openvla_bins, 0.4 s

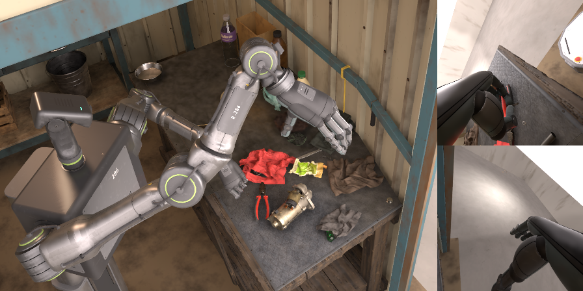R 221 -23 1258, 12 71 69, 94 15 -32, 114, tips 18 -13 147, 25 124 148, 5 125 149, -15 125 145, -33 123 122. L 78 179 2177, 42 47 78, -33 -72 61, 0, tips 21 -44 128, 23 -64 130, 8 -54 75, -12 -51 67, -26 -50 61. Camera 1727, -13 -71 -70

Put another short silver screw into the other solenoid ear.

128 128 128 128 128 128 255 128 128 128 128 128 128 128 128 128 128 128 128 128 128 128 145 125 114 162 171 143 0 128 128 128 128 128 128 128 128 128 128 128 128 128 128 128
